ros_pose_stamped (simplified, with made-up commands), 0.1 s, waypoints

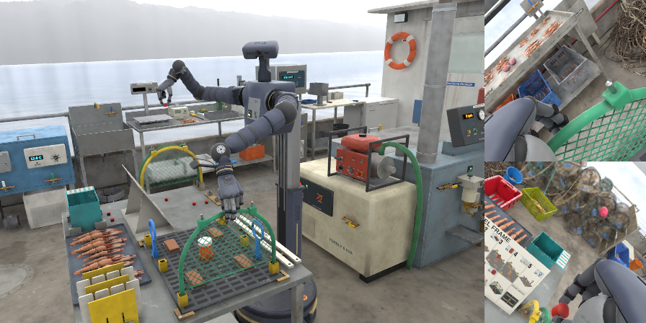R 500 -319 574, 0 0 -100, 100 9 0, 5, tips 15 33 124, 15 61 125, 7 45 64, -10 41 58, -22 41 52. L 588 611 297, 2 2 -100, -16 -99 -2, 40, tips 15 -19 124, 24 -75 126, 6 -74 125, -10 -40 66, -22 -39 59. Base. Camera 1055 1625 829, -45 -85 -29, -88 47 -3
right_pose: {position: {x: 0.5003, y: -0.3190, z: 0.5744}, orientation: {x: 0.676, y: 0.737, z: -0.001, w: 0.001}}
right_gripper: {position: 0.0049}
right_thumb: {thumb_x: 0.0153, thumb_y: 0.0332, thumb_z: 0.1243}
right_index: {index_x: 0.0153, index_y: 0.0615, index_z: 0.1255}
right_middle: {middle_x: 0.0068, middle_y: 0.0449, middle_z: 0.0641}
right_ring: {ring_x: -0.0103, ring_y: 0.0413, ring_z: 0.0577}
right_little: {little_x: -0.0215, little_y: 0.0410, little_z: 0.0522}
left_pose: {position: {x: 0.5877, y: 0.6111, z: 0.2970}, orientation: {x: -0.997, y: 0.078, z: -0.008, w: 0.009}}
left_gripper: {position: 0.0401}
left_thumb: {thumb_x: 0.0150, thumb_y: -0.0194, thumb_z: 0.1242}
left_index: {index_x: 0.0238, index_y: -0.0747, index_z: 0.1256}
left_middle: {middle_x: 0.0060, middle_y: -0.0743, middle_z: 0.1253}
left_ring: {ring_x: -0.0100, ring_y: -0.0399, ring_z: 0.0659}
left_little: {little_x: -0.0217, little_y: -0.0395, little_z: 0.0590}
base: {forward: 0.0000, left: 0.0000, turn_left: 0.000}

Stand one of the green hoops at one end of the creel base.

right_pose: {position: {x: 0.5005, y: -0.3184, z: 0.5739}, orientation: {x: 0.679, y: 0.734, z: -0.001, w: 0.000}}
right_gripper: {position: 0.0000}
right_thumb: {thumb_x: 0.0151, thumb_y: 0.0406, thumb_z: 0.1224}
right_index: {index_x: 0.0163, index_y: 0.0537, index_z: 0.1234}
right_middle: {middle_x: 0.0068, middle_y: 0.0449, middle_z: 0.0640}
right_ring: {ring_x: -0.0105, ring_y: 0.0415, ring_z: 0.0576}
right_little: {little_x: -0.0207, little_y: 0.0401, little_z: 0.0526}
left_pose: {position: {x: 0.5874, y: 0.6110, z: 0.2970}, orientation: {x: -0.997, y: 0.077, z: -0.003, w: 0.014}}
left_gripper: {position: 0.0390}
left_thumb: {thumb_x: 0.0151, thumb_y: -0.0193, thumb_z: 0.1242}
left_index: {index_x: 0.0231, index_y: -0.0753, index_z: 0.1249}
left_middle: {middle_x: 0.0057, middle_y: -0.0746, middle_z: 0.1257}
left_ring: {ring_x: -0.0100, ring_y: -0.0404, ring_z: 0.0661}
left_little: {little_x: -0.0217, little_y: -0.0396, little_z: 0.0591}
